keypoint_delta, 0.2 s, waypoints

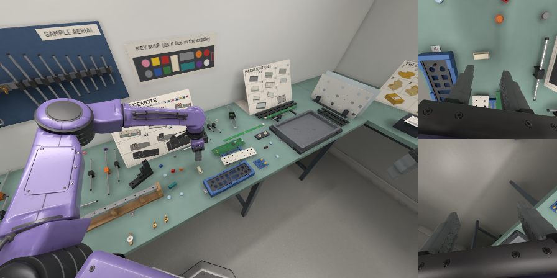R 537 351 206, 0 100 0, -97 0 24, 94. L -53 549 440, 0 100 0, -24 0 97, 44. Base. Head 14 46. Camera 1515, 0 72 70, 100 0 0

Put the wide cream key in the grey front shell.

R500500500 L509535488489500495516500505 B500500500
